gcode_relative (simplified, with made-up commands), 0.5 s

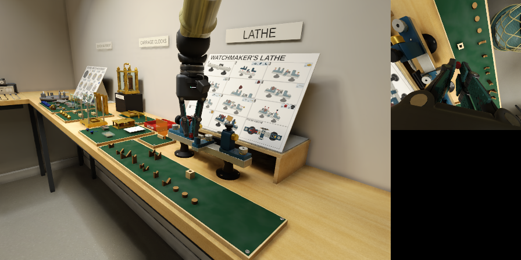R 754 -114 129, 0 0 -100, -77 64 0, 12. Base. Camera 312 -523 305, 72 63 -29, 67 -74 3

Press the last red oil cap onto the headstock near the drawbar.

G91 G1 X56.4 Y80.4 Z32.4 A-0.3 B-0.1 C21.4 S0.0
